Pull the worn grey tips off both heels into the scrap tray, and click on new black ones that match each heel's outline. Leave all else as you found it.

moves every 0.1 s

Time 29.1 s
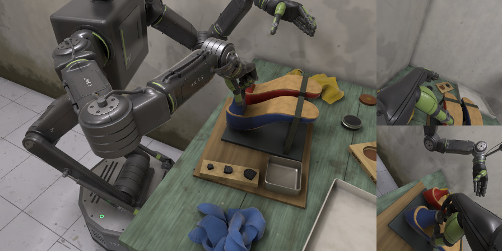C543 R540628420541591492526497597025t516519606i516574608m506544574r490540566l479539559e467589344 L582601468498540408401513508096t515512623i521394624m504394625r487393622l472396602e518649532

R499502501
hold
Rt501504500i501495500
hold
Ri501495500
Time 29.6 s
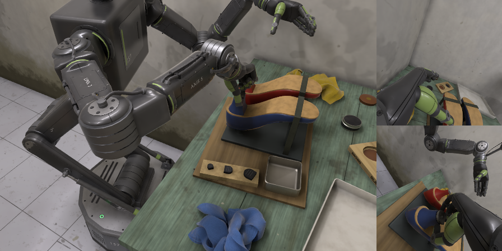C543 R540629420541591492526497597021t517522606i517571608m506544574r490540566l479539559e467589344 L582601468498540408401513508096t515512623i521394624m504394625r487393622l472396602e518649532

Ri500495500
Rt500502500i500495500
Rt500503500i500495500
Rt500504500i500501500
R499501500t500503499i501496498r500500499
Rt501510497i502489495m500500497r500500497l500501498
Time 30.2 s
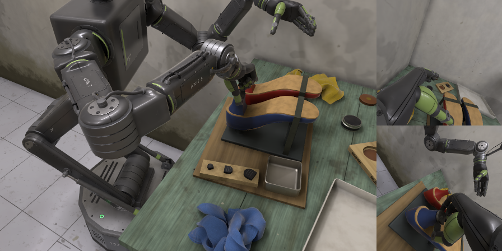C543 R540629420541591492526497597016t517525606i517567608m506544574r490540566l479539559e467589344 L582601468498540408401513508096t515512623i521394624m504394625r487393622l472396602e518649532

Rt501517493i503482490l501500497
R499499501t502518492i504481490m500500497r500500497l501501497
R499497501t502520492i504480490m500500497r500500497l501501497
R499495501m500500497r500500497
R498496501t499520490i498479488m500500497r500500497l500500498
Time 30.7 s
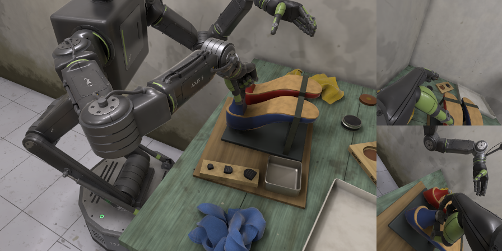C543 R540629420541591492526497596015t518525607i521566609m506544570r490540562l479540555e467589344 L582601468498540408401513508096t515512623i521394624m504394625r487393622l472396602e518649532

R499494500t502521489i502480488m500500497r500500497l500500498
R500494500
R499493500m500500497r500501497l500501498
R499493501
R499492501t500520489m500500497
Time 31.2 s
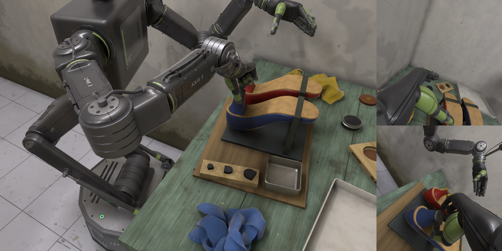C543 R540628420541591492526497597014t519526608i518565609m506544566r490540558l479541552e467589344 L582601468498540408401513508096t515512623i521394624m504394625r487393622l472396602e518649532

R499492501
R498492501m500501498r499501499l500501499
R498492501
R498496501
R499501501t500518492i503481489r500502499
